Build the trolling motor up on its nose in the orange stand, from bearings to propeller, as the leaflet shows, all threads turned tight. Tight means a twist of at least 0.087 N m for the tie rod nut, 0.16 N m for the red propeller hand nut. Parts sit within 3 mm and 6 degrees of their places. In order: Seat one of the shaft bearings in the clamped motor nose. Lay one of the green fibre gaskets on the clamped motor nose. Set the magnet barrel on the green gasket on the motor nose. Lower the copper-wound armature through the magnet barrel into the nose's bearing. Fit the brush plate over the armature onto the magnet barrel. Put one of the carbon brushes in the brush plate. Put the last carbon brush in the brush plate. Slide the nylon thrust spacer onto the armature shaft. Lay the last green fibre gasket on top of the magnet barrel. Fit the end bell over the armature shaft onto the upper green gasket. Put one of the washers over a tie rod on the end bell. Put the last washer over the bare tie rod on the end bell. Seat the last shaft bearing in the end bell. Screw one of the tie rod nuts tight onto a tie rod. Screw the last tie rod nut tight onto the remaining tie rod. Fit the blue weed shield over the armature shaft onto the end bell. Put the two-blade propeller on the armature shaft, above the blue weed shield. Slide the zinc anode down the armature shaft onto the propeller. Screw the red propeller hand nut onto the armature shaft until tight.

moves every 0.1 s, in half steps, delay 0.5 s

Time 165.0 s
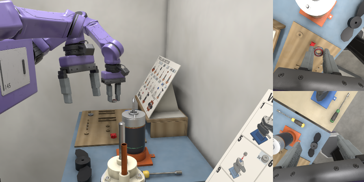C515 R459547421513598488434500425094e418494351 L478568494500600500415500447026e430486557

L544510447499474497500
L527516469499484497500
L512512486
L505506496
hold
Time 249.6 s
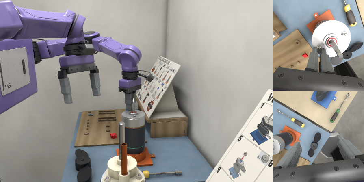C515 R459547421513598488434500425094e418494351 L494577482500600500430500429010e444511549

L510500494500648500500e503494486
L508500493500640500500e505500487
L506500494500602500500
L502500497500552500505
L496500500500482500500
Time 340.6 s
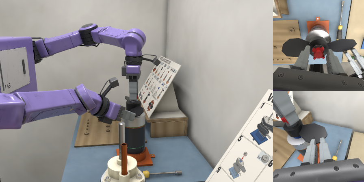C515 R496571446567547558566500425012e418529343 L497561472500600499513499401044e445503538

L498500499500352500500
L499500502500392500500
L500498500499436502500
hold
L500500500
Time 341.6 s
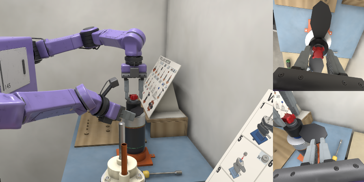C515 R496571446567547558566500425012e418529343 L497561472500600499600500508044e446506539

L500500500501508498500
L500500500501548498494
L500500500501592498500
L500500500500628500500
L500500500500646500500
L500500500501652498500
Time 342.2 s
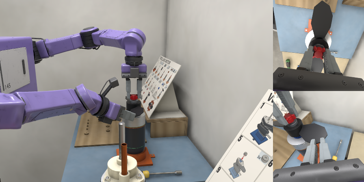C515 R496571446567547558566500425012e418529343 L497561472500600499600500508030e446506538

L500500500501654498500
L500500500499654497500
L502500501499654497500
L502500501498654499500
L502500501501654498500
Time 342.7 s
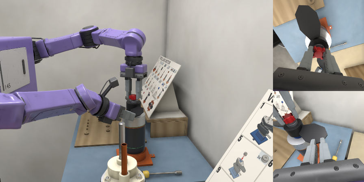C515 R496571446567547558566500425012e418529343 L497561472499600499583500444030e445504538

L500500500499654497500
L500500500499656497500
L500500500498656499500
L502500501500656500500
L502500501500654500500
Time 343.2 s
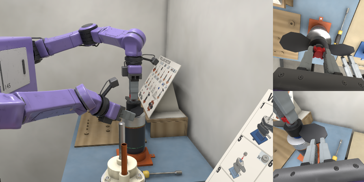C515 R496571446567547558566500425012e418529343 L497561472499600500494500400030e445502537

L500500500500654500500
L500500500500654500500
L500500500500654500500
L500500500500654500500
L500500500500654500500
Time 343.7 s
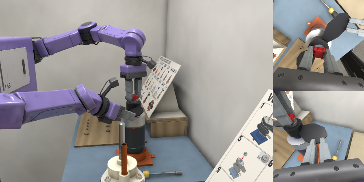C515 R496571446567547558566500425012e418529343 L497561472500600500416500446030e444500537

L500500500500656500500
L500500500500648500500
L500500500500608500500
L500500500500564500500
hold
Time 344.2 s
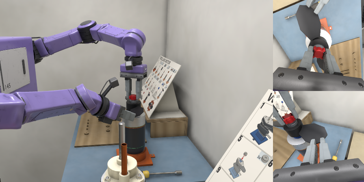C515 R496571446567547558566500425012e418529343 L497561472500600500411500545030e444499536

hold
hold
hold
L500500500500452500514
L500500500500406500500
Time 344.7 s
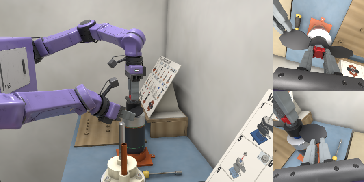C515 R496571446567547558566500425012e418529343 L497562472500600500476500597030e444498536

L500500500500368500500
L500500500500352500500
L500500500500348500500
L500500500500346500500
L500500500500346500500
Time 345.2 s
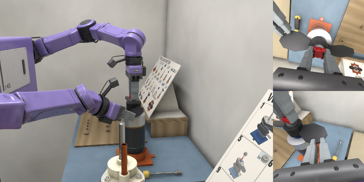C515 R496571446567547558566500425012e418529343 L497562472500600500477500597038e444498536

L500500500500346500500
L500500500500346500500
L500500500500346500500
L500500500500346500500
L498500499500346500500e503514506
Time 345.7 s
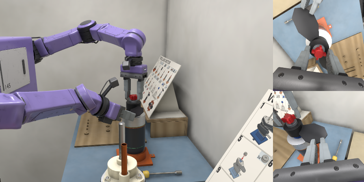C515 R496571446567547558566500425012e418529343 L497562472500600500407500538044e444499536

L498500499500344500500
L497500501500344500500
L499500502500346500500
L499498502500346500500
L500500500500346500500
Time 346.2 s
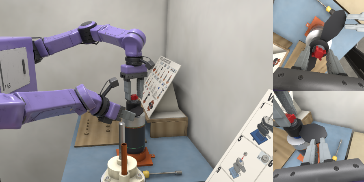C515 R496571446567547558566500425012e418529343 L497562472499600500421500439044e444500537

L500500500500346500500
L500500500500346500500
L500500500500346500500
L500500500500346500500
L500500500499352502500
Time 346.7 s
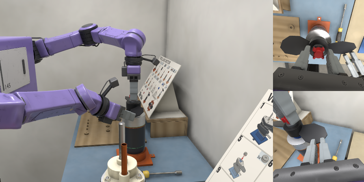C515 R496571446567547558566500425012e418529343 L497562472500600499513500401044e445502538

L500500500499392502500
L500500500500436500500
L500498500500474500500
hold
hold
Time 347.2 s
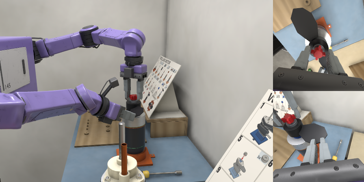C515 R496571446567547558566500425012e418529343 L497562472500600499592499461044e445504538

L500500500500500500481
hold
hold
hold
L500500500500508500500
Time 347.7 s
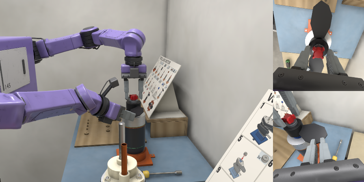C515 R496571446567547558566500425012e418529343 L497561472500600499600500508044e446505539

L500500500500546500494
L500500500500592500500
L500500500500628500500
L500500500500646500500
L500500500500652500500
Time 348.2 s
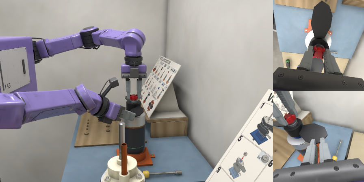C515 R496571446567547558566500425012e418529343 L497561472500600499600500508030e446505539

L500500500501654498500
L500500500501654498500
L500500500501654498500
L500500500500654500500
L502500501500654500500
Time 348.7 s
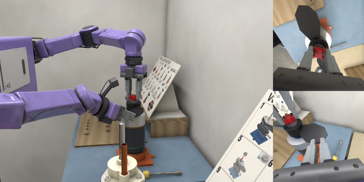C515 R496571446567547558566500425012e418529343 L497561472499600499583500445030e445504538

L502500501498656499500
L500500500498656499500
L500500500498656499500
L500500500499654497500
L500500500498654499500
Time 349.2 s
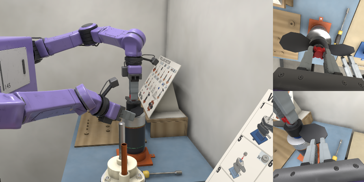C515 R496571446567547558566500425012e418529343 L497562472499600500494500400030e445501537

L500500500500654500500
L500500500500654500500
L500500500500656500500
L500500500500656500500
L500500500500654500500
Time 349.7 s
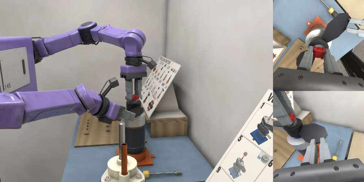C515 R496571446567547558566500425012e418529343 L497562472500600500416500446030e444500537

L500500500500654500500
L500500500500646500500
L500500500500608500500
L500500500500564500500
hold
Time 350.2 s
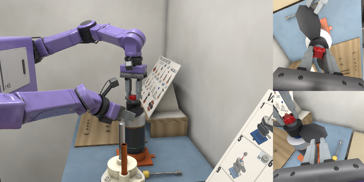C515 R496571446567547558566500425012e418529343 L497562472500600500416500555030e444499536

hold
hold
hold
L500500500500454500514
L500500500500408500500
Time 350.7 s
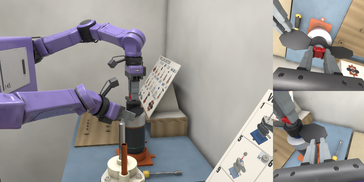C515 R496571446567547558566500425012e418529343 L497562472500600500476500597030e444498536

L500500500500368500500
L500500500500352500500
L500500500500348500500
L500500500500346500500
L500500500500346500500
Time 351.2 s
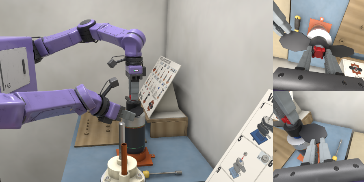C515 R496571446567547558566500425012e418529343 L497562472500600500477500597045e444498536

L500500500500346500500
L500500500500346500500
L500500500500346500500
L500500500500344500500e503516506
L500500500500344500500
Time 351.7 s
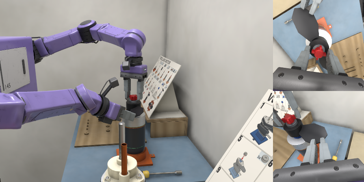C515 R496571446567547558566500425012e418529343 L497562472500600500404500528044e444499536

L498500499500344500500
L499500502500346500500
L500500500500346500500
L499500502500346500500
L500500500500346500500
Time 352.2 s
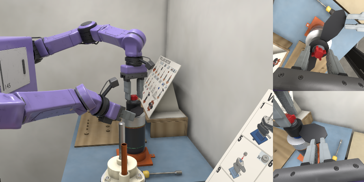C515 R496571446567547558566500425012e418529343 L497562472500600500428500431044e445501537

L500500500500346500500
L500500500500346500500
L500500500500346500500
L500500500500346500500
L498500499499352502500
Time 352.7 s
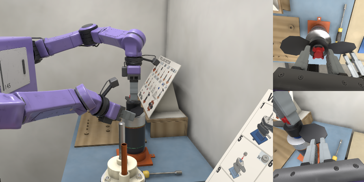C515 R496571446567547558566500425012e418529343 L497562472500600499523500403044e445503538

L500500500499392502500
L500498500500436500500
L500498500500474500500
hold
hold
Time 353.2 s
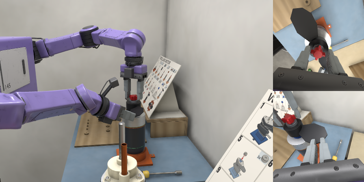C515 R496571446567547558566500425012e418529343 L497562472500600500596500471044e446505538

L500500500500500500481
hold
hold
hold
L500500500500508500500
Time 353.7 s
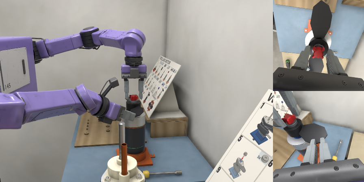C515 R496571446567547558566500425012e418529343 L497562472500600499600500508044e446506538

L500500500500546500494
L500502500500592500500
L500502500500628500500
L500502500500646500500
L500502500501652498500
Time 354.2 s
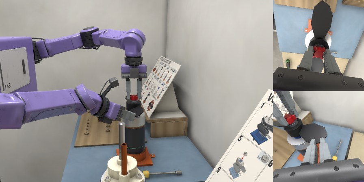C515 R496571446567547558566500425012e418529343 L497562472500600499600500508030e446506538

L500502500501654498500
L500502500501654498500
L502502501501654498500
L502502501500654500500
L502502501500656500500
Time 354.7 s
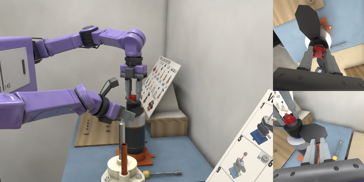C515 R496571446567547558566500425012e418529343 L497562472500600499583500445030e445504538

L502502501498656499500
L502502501498656499500
L502502501498654499500
L500500500499654497500
L500500500499654497500
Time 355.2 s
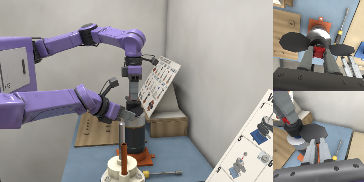C515 R496571446567547558566500425012e418529343 L497562472499600500494500400030e445502537

L501500498501654498500
L501500498500654500500
L503500499500656500500
L500502500500656500500
L500502500498656499500
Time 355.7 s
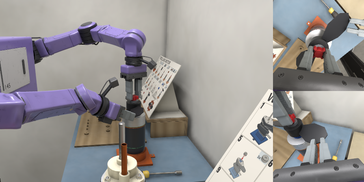C515 R496571446567547558566500425012e418529343 L497562472500600500411500455030e444500537

L500502500499654497500
L500502500499646497500
L501500498500608500500
L503500499500564500500
hold
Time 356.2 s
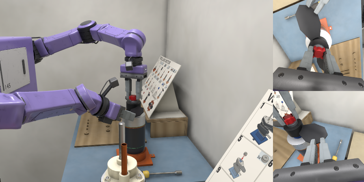C515 R496571446567547558566500425012e418529343 L497562472500600500416500555030e444499536

hold
L500500500
hold
L500500500499492497514
L500500500498456499500
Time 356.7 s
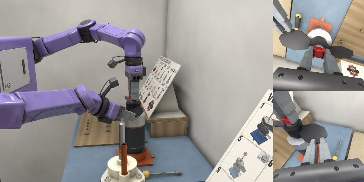C515 R496571446567547558566500425012e418529343 L497562472500600500476500597030e444498536

L500500500500416500500
L500500500500382500500
L500500500500366500500
L500500500500360500500
L500500500500358500500
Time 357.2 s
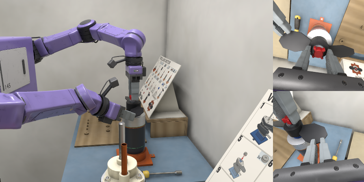C515 R496571446567547558566500425012e418529343 L497562472500600500478500598044e444498536

L500500500500358500500
L498500499500358500500
L498500499498358499500
L500500500498358499500
L500500500498358499500
